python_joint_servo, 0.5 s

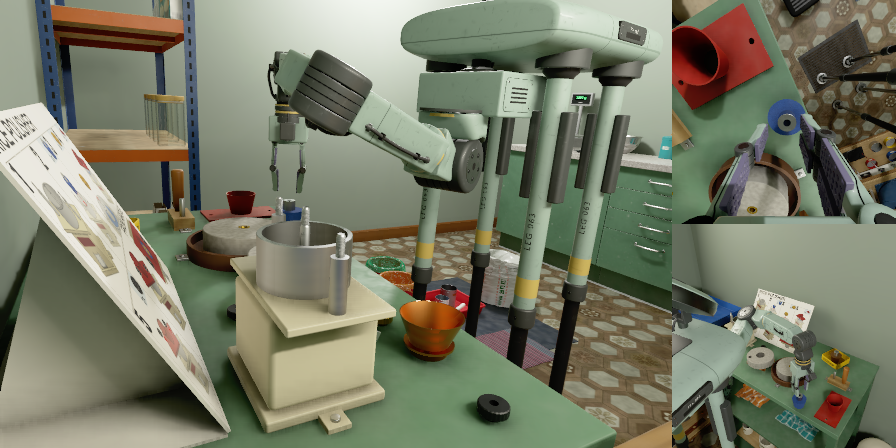R joints -14 107 69 127 64 96 8, 427 -283 952, 0 -1 -100, -81 59 -1, 40. Torso joints 608. Base. Camera 965 590 1135, -60 -76 -26, -79 61 5
arm.servo_j([-0.240, 1.872, 1.198, 2.212, 1.110, 1.668, 0.147])
arm.gripper.move(0.040)
torso.move(0.608)
base.move(0.000, 0.000, 0.000)

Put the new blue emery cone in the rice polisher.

arm.servo_j([-0.238, 1.867, 1.198, 2.230, 1.113, 1.664, 0.159])
